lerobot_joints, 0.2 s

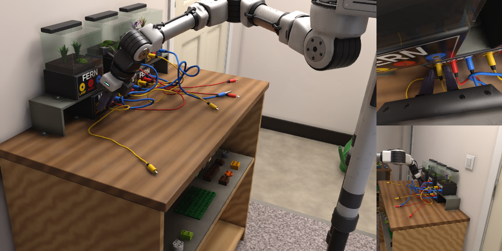R joints 36 98 -102 105 64 -68 77, 827 127 46, 50 -1 -87, 0 -100 1, 25. Torso joints 600. Camera 166 1032 525, 35 -83 -44, -91 -42 5
{"j1.pos": 36.0, "j2.pos": 97.6, "j3.pos": -102.0, "j4.pos": 104.9, "j5.pos": 64.3, "j6.pos": -67.6, "j7.pos": 77.1, "grip.pos": 22, "t1.pos": 600.2}

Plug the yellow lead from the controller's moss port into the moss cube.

{"j1.pos": 36.4, "j2.pos": 99.2, "j3.pos": -101.8, "j4.pos": 106.1, "j5.pos": 65.6, "j6.pos": -67.6, "j7.pos": 77.7, "grip.pos": 22, "t1.pos": 599.0}
